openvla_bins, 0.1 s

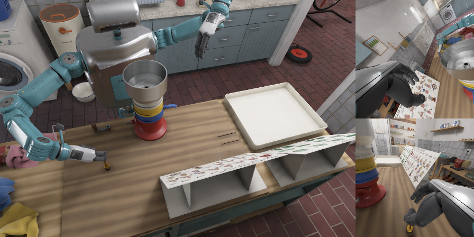R -337 142 871, 19 9 98, 92 34 -21, 40, tips 15 20 124, 24 74 125, 7 74 125. L 93 -253 776, -11 73 67, 40 -59 70, 37, tips 15 -21 124, 24 -73 125, 7 -73 125. Base. Camera 1767, 4 -61 -79

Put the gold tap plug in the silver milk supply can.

128 133 133 128 128 128 106 128 128 128 128 128 128 128 128 128 128 128 128 128 128 128 97 128 128 128 128 128 128 128 128 128 128 128 128
